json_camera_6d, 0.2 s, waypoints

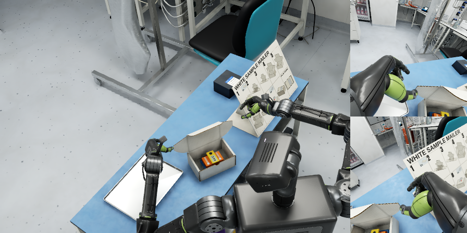R 307 -21 1863, -71 48 52, -1 -73 68, 25, tips 15 19 124, 15 75 125, 6 44 74, -10 40 66, -21 39 59. L -41 123 1780, 58 -2 82, 74 44 -51, 29, tips 15 -16 125, 15 -78 126, 6 -44 74, -10 -40 66, -21 -39 59. Base. Camera 1593, -11 -67 -73
{"right": {"position": [0.307, -0.021, 1.863], "rotation": [-0.707, -0.478, -0.521, -0.006, -0.733, 0.680], "gripper": 0.025, "thumb": [0.015, 0.019, 0.124], "index": [0.015, 0.075, 0.125], "middle": [0.006, 0.044, 0.074], "ring": [-0.010, 0.040, 0.066], "little": [-0.021, 0.039, 0.059]}, "left": {"position": [-0.041, 0.123, 1.780], "rotation": [0.344, -0.900, -0.269, 0.742, 0.436, -0.510], "gripper": 0.029, "thumb": [0.015, -0.016, 0.125], "index": [0.015, -0.078, 0.126], "middle": [0.006, -0.044, 0.074], "ring": [-0.010, -0.040, 0.066], "little": [-0.021, -0.039, 0.059]}, "base": [0.000, 0.000, 0.000]}

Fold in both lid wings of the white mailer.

{"right": {"position": [0.301, -0.016, 1.866], "rotation": [-0.707, -0.478, -0.521, -0.006, -0.733, 0.680], "gripper": 0.021, "thumb": [0.015, 0.023, 0.124], "index": [0.015, 0.072, 0.125], "middle": [0.006, 0.044, 0.074], "ring": [-0.010, 0.040, 0.065], "little": [-0.021, 0.039, 0.059]}, "left": {"position": [-0.037, 0.124, 1.786], "rotation": [0.344, -0.900, -0.269, 0.741, 0.435, -0.511], "gripper": 0.023, "thumb": [0.015, -0.021, 0.125], "index": [0.015, -0.072, 0.126], "middle": [0.006, -0.044, 0.074], "ring": [-0.010, -0.040, 0.066], "little": [-0.021, -0.039, 0.059]}, "base": [0.000, 0.000, 0.000]}
